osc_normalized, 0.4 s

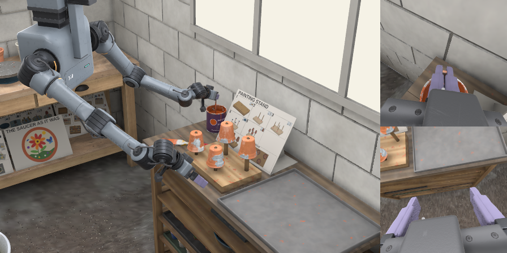R 734 -298 1177, 38 52 -76, 80 -59 0, 94. L 502 665 1039, 19 84 -50, 97 -22 0, 6. Base. Camera 1303 -1848 2300, -31 82 -48, 94 35 -1

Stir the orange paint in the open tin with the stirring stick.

[0.000, 0.000, 0.000, 0.000, 0.000, 0.000, -1.00, -0.034, -0.254, 0.003, 0.000, 0.000, 0.000, 1.00, 0.000, 0.000, 0.000]
